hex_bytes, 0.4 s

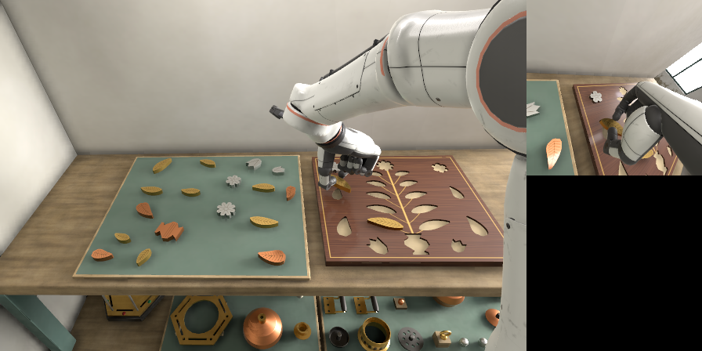R 167 547 615, 1 100 -2, 77 0 64, 8, tips 24 45 155, 26 84 157, 9 64 89, -15 61 80, -31 59 73. Base. Camera 605, -2 65 76, 100 4 0

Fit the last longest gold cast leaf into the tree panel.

5139BA80780A80031BFFF800800800800800800800800800800800800800800800800800800
